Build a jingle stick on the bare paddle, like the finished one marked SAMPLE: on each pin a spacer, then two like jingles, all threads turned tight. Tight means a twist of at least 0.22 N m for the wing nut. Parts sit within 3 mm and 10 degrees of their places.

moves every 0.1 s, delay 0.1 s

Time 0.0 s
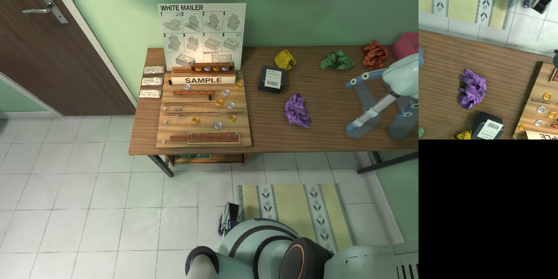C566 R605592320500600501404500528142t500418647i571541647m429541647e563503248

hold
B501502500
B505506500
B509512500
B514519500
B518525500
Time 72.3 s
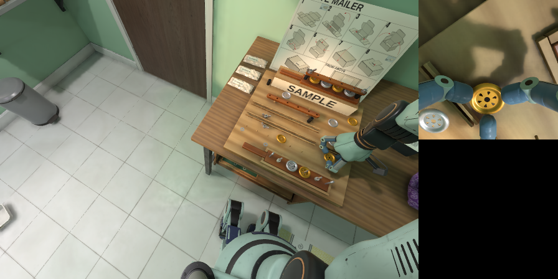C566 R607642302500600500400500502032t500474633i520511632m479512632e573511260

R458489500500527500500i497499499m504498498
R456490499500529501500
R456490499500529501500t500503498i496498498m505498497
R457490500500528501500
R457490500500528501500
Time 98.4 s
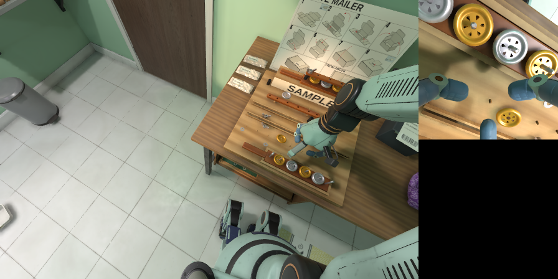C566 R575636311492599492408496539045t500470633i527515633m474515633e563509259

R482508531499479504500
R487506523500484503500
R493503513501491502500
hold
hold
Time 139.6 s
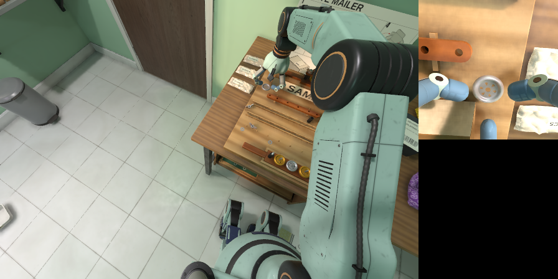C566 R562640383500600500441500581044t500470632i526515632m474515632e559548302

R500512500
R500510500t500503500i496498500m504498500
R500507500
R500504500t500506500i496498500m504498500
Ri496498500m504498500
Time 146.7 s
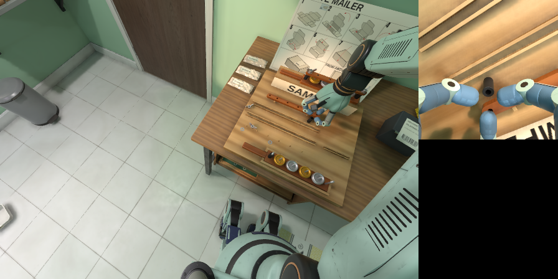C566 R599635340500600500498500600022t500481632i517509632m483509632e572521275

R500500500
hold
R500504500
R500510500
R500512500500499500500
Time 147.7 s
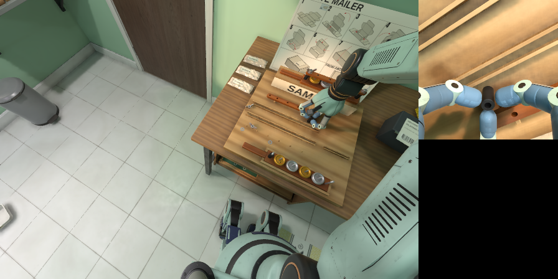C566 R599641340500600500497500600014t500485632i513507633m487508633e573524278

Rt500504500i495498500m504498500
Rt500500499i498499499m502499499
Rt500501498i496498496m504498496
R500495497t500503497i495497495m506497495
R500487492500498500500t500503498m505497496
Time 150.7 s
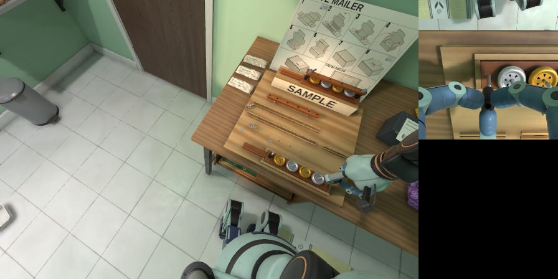C566 R598628279500600500448500585010t500487632i511505632m489506632e557501238

R500506500
R500506500
R500505500
R500505500
R500506500
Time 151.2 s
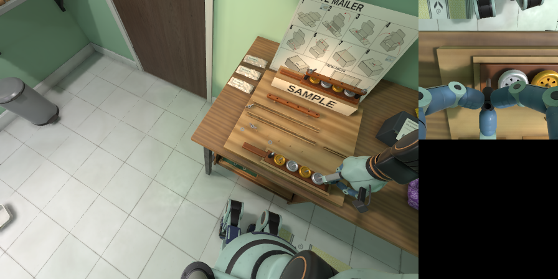C566 R598632279500600500448500585010t500487632i511505632m489506632e559502240

R500506500
R500505500i495499497m504497498
R500505500
R500506500
R500506500
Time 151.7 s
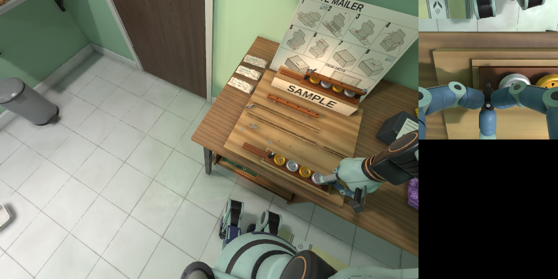C566 R598635279500600500448500585010t500487632i511506632m488506632e561503243

R500506500
R500505499
R500504500t500502499i498499499m502499499
R500503500t500499500i500499500m501500500
Rt500498500i502501500m498501500
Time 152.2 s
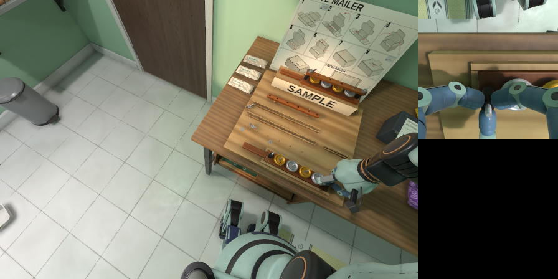C566 R598637279500600500448500585010t500487632i511506632m488506632e563503244

Rt500497500i503502500m497501500
hold
Rm498501500
Ri501501500m499501500
Ri501501500
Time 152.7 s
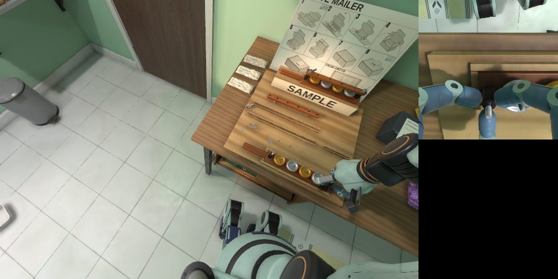C566 R598638279500600500448500585017t500483632i514508632m485508633e563504245

R500495500t500499501m500501500
R500485501
R499479510500503500500t500488501i510506500m490506500
R497479525500508500500t500488500i511506500m490506500
R495486539500513500500
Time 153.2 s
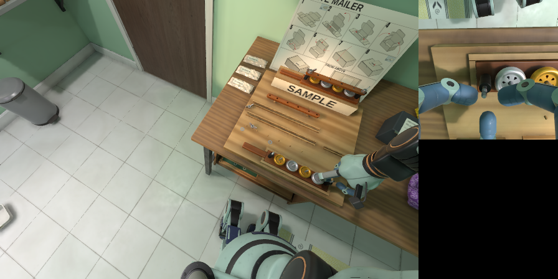C566 R598630284500600500453500588035t500474633i522512632m478512633e559502241

R494497547500517500500
R493504550500519500500
R493507550501519500500m499501500
R493508551501519500500
R493508550501519500500
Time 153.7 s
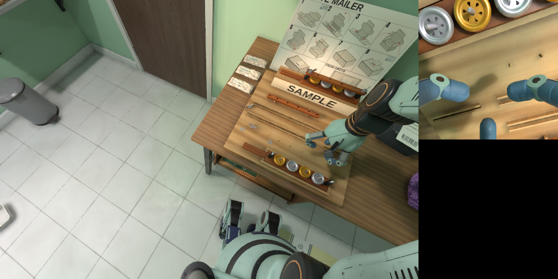C566 R593631311501600499485501599043t500471632i526515633m475515633e565508256

R493507551501520500500
R493507550501519500500
R493508549501519500500
R493508549501519500500
R494508550501519500500
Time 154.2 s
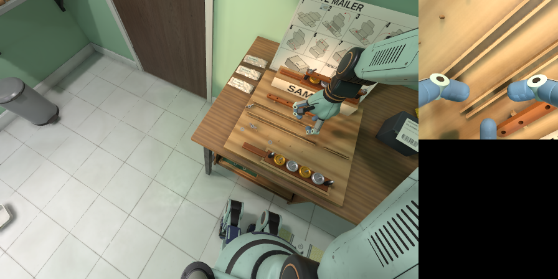C566 R590635336501600499519501598043t500471632i526515633m474515633e568516270

R494507548502518500500
R494506541502515500500
R496505532501512500500
R498504520501508500500
R499502508
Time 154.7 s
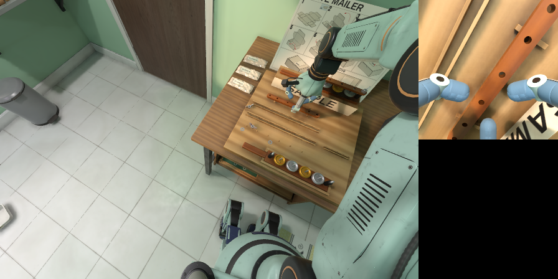C566 R586638358500600499546500589043t500471632i526515633m474515633e568529285

hold
hold
hold
R501505500
R501510500
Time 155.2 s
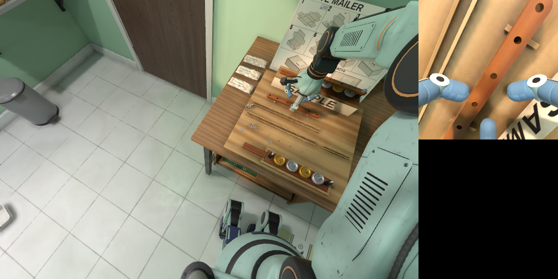C566 R586638359500600500547499588043t500471632i526515633m474515633e568530287

R501510500
R501508500
R500507500
R500506500t500506500i496498500m505497500
R500505500
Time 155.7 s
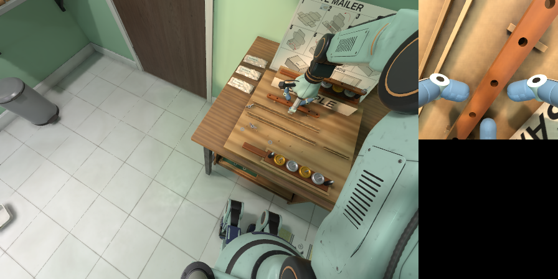C566 R586643359500600500547500588042t500471632i526515633m475515633e569532288

R500503500i496498500m505497500
Rt500503500i496498500m505497500
R500501500i496498500m505497500
Rt500503500i496498500m505497500
Rt500498500i496497500m500500499
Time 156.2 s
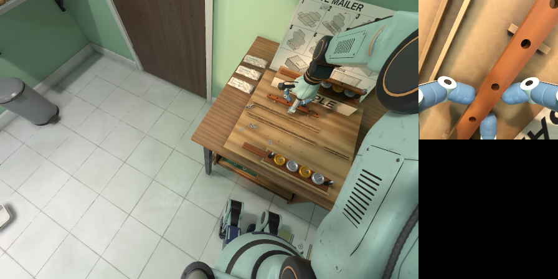C566 R586644359500600500547499588027t500477633i519511633m483511633e569533289

Ri496497500
Ri496497500
Ri495497500
Rt500503500i499499499m501499500
Rt500506498i497497497m505497498
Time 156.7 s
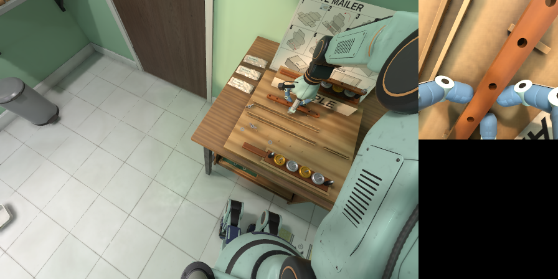C566 R586644359500600500547499588026t500475633i514509633m482511632e569533289

Rt500508496i494496494m508495495
Rt500507496i492494494m508495495
R500498499t500508496
R499492495i496494498m503496499
R498486488i495495497m504496498
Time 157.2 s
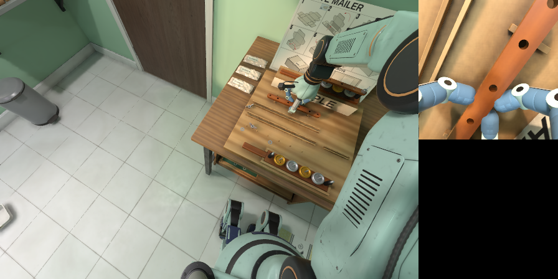C566 R586644359500600500547500588017t500478632i510509630m488509629e569533289

R497485473
R495488459
R494490451
R493491448
R493491449
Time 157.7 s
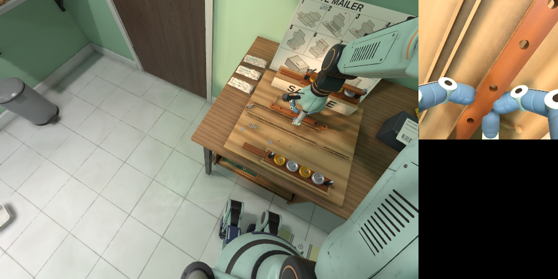C566 R584637339500600501547499588016t500478633i508509630m490509629e567520276

R493491448
R493491448
R493491449
R494491450
R494492453498501501500
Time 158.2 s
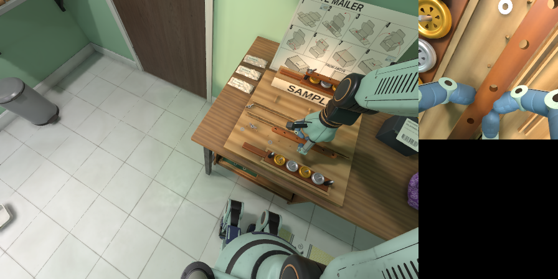C566 R581632311501600501547499588016t500478633i508509630m490509629e562507255

R495493462
R497495472499500500500
R498498485
hold
hold
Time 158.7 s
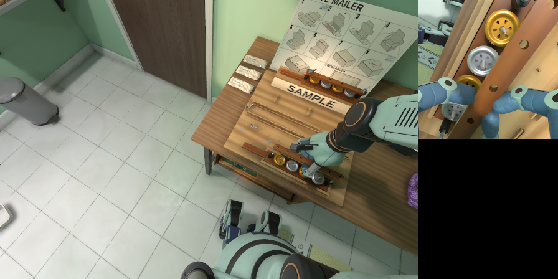C566 R579630295500600501547499588016t500478633i508509630m490509629e558502241

hold
hold
R499500498498500501500
R498501497496500502500
R498502497496500502500
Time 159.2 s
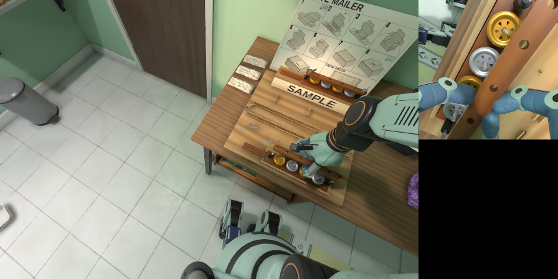C566 R578630294499600497547503588016t500478633i508509630m490509629e558502242

R497502496496500502500
R498502496497500502500
R498504497497500502500
R499505498497500502500
R499505499
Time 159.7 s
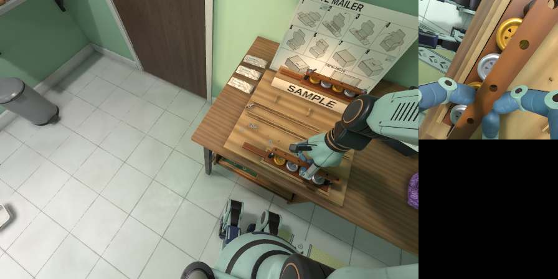C566 R577631293495600491547510588016t500478633i508509630m490509629e559503245

R500505499
R500506500
R500506500
R500505500
R500505500
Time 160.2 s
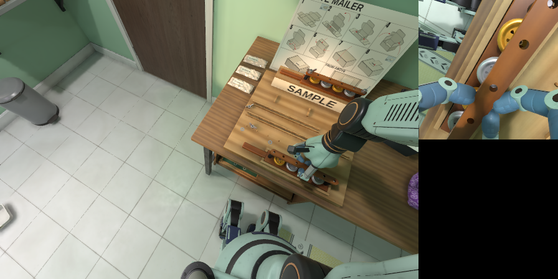C566 R577635292495599491547511588016t500478633i508509630m490509629e560504248

R500505500
R500505500
hold
R500501500t500506497i499496498m501497499
Rt500501498i506500500m495500501
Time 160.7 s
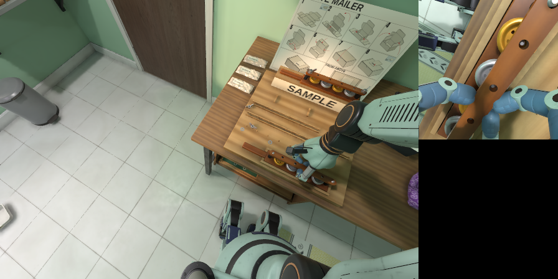C566 R577637292495599491547511588016t500478633i508509630m490509629e561505250

Rt500495500i514505502m488504503
Rt500493501i515506503m486505503
Ri514505502m487505502
Rt500497500i507502501m494503501
Rt500500499i502501500m498501500
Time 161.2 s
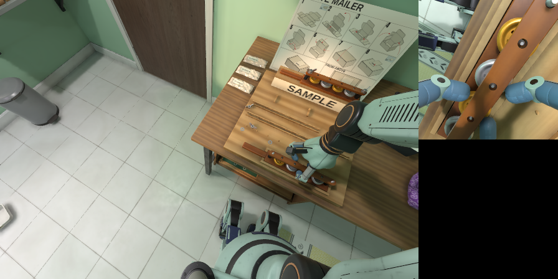C566 R577637292495599491547511588043t500471633i526515632m474514633e561505250

hold
Ri499500500
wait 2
R499492502t500505500i496497500m504498500
R498485505500498500500
R493487511501489500500t500504500i496497500m504498500
R487492518502479500500t500503500i496498500m504498500
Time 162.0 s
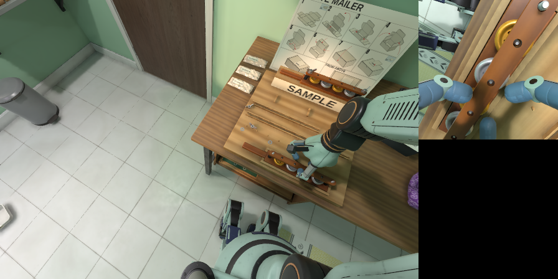C566 R576633294495599491544510589034t500475632i522512632m477513633e559504247

R485497521503474501500i496498500m504498500
R484500521503473501500t500503500
R484501521503474500500t500500499i498499499m502499499
R484502521503474500500t500503498i495497497m505497497
R484503520503474501500t500500499i499499500m502499500
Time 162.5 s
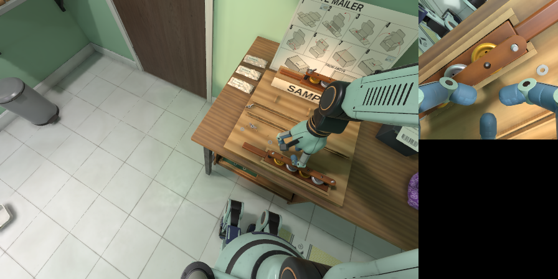C566 R568632305499600494497506600026t500478632i517510632m482510632e558505252

R484503521503474501500t500502499i496498498m504498498
R485506520503474500500t500500502i502502502m498501502
R486509518503476500500
R489514513502483501500
R495517507502492501500
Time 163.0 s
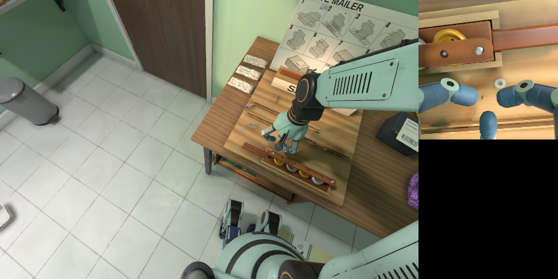C566 R559635316500600499451501587024t500480633i517510632m483510632e557509259

R498512503501497500500i501500500
hold
hold
hold
R499507501
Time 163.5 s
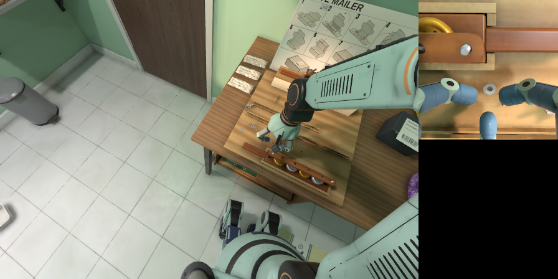C566 R558639317500600500447500585025t500480633i518510633m482510633e557510262

R499513501
R499514501
R500511500
R500507500
hold
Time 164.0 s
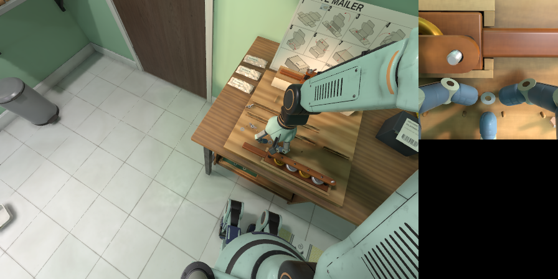C566 R558645318500600500447500585025t500480633i518510633m482510633e558512266

R500501500
Rt500505500i496497500m504497500
hold
Rt500505500i496498500m505497500
Rt500504500i495498500m505498500
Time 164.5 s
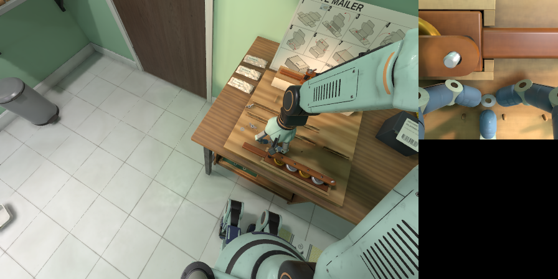C566 R558645318500600500447500585016t500484633i514508633m486508633e558512267

Rt500504500i495498500m505498500
Rt500504500i496497500m505498500
Rt500505500i496497500m505497500
Rt500503497i496497496m504497496
Rt500506494i491495492m509495492
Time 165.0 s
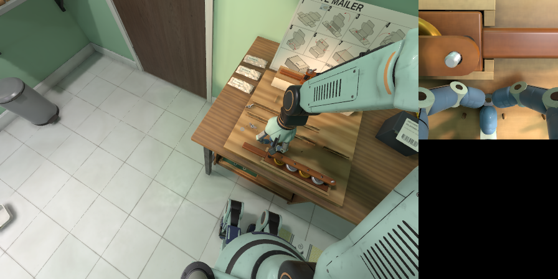C566 R558645318500600500447500585009t500487634i511507634m489506634e558512267

Rt500509492i488493489m512493489
hold
Rt500509494
hold
hold
R500491498
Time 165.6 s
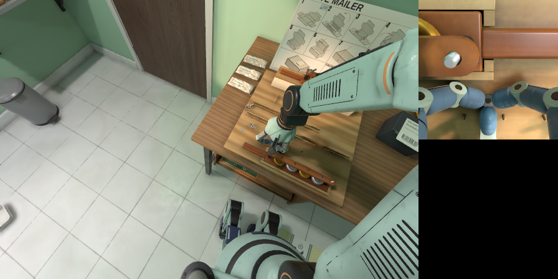C566 R558645318500600500447500585010t500487633i511507633m489506633e558512267

R499481495
R497473483
R495470473
R495474472
R496482477
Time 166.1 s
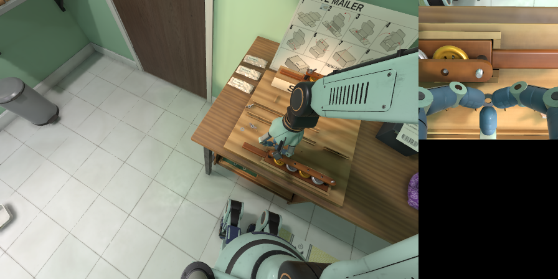C566 R557633309500600500447500585010t500487633i511506633m489506633e557506254

R497490487
hold
hold
hold
hold
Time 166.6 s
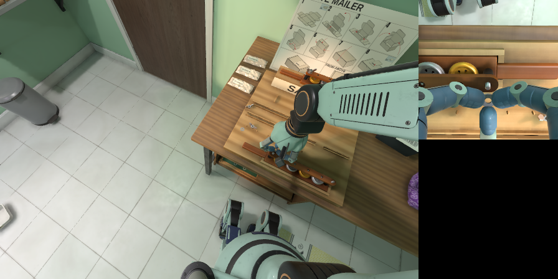C566 R556630304500600500447500585010t500487633i511506633m489506633e556503245

R499500498
R498501496
R498502496
R498503497
R499504498
R500505499
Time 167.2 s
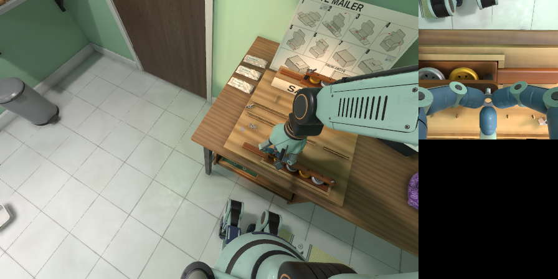C566 R555631303500600500447500585010t500487633i511506633m489506633e556503245

R500505500
R500505500
R500505500
hold
R500501500t500505497i493497496m506496496
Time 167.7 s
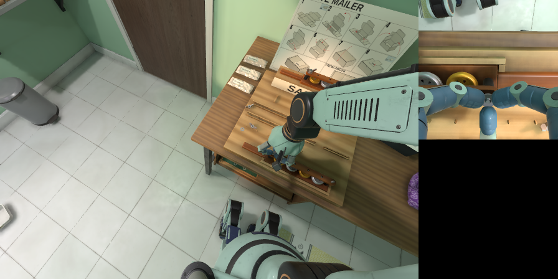C566 R555633303500600500447500585010t500487633i511506633m489506633e556504247

Rt500501500i499500500m501500500
Rt500498500i502501500m498501500
Rt500495500i504502500m496502500
Rt500495500i505502500m495503500
Ri503502500m497502500
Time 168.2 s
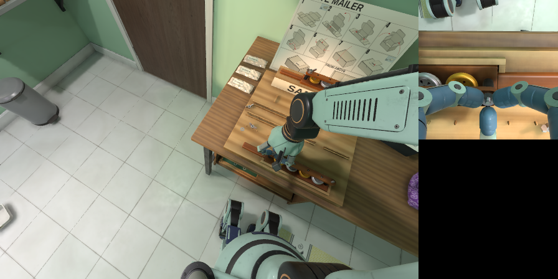C566 R555633303500600500447500585013t500485633i513507633m487507633e556504247

hold
hold
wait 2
R498492502t500498500i502501500m498501500
R495486506500499500500
R487492517500497500500
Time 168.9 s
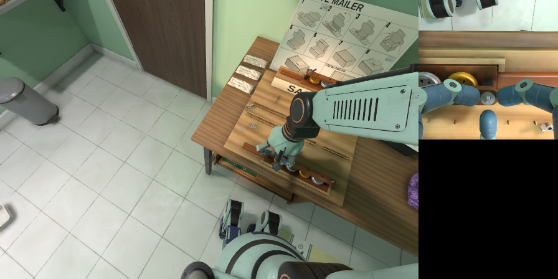C566 R554631303500600500447500585022t500481633i516510633m484509633e556503246

R479503529500495500500
R474511536500494500500
R472514537500494500500
R472515537501494501500
R474515535501494501500
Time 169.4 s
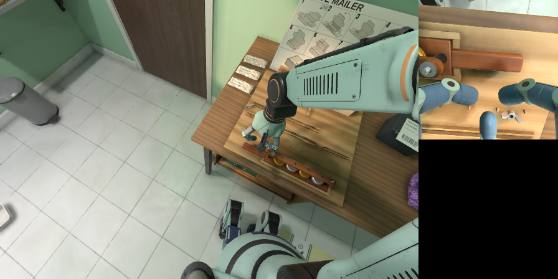C566 R541634320501600499439501579024t500480633i518510633m483510633e552510263

R480512528501495500500
R486509520501496500500
R492504510
R497501503
R500500500
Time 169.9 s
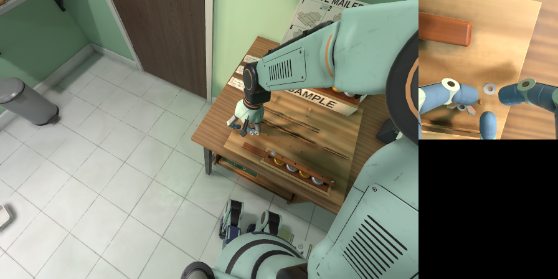C566 R533639331501600500434501575024t500480633i518510633m483510633e549515272

hold
R500501500
R500507500
R500513500
R500514500
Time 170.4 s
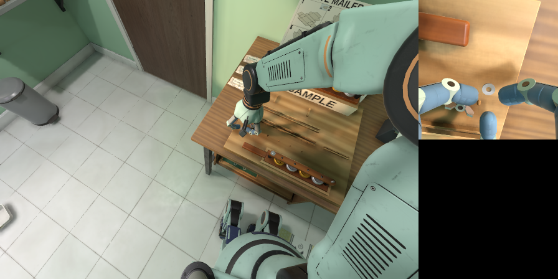C566 R533641331500600500434500575024t500480633i518510633m483510633e548516274

R500511500
R500506500
R500503500
R500502500
Rt500506500i495497500m505497500
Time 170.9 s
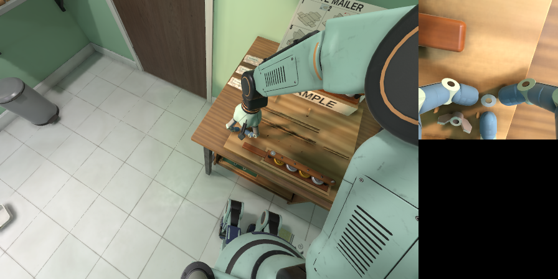C566 R533645331500600500434500575024t500480633i518510633m483510633e548518275

hold
hold
Rt500504500i495497500m505497500
Rt500504500
Rt500504500i495497500m505497500
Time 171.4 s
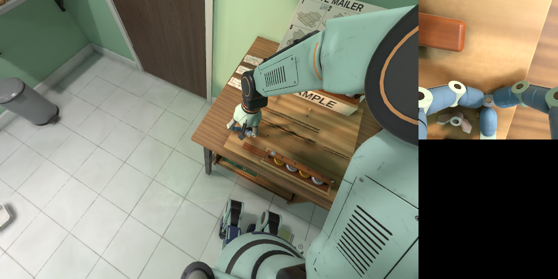C566 R533645331500600500434500575011t500487633i512507633m488507633e548518275

Rt500500499i499499499m501499499
Rt500503497i494497496m506497496
Rt500507494i490495492m510495492
Rt500509494i488493491m512493491
hold
hold
